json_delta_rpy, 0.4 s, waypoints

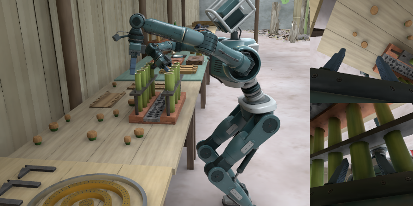R 348 -112 940, -64 36 -68, -49 -87 -1, 66. L 585 378 1075, 18 -1 -98, 3 -100 2, 77. Base. Camera 546 1765 1350, -4 -95 -30, -100 5 -5

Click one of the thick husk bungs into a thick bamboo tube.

{"right": {"position": {"x": 54.6, "y": -27.0, "z": 75.9}, "rotation": {"roll": -5.4, "pitch": -4.7, "yaw": -12.2}}, "left": {"position": {"x": -0.1, "y": 0.4, "z": -0.1}}}
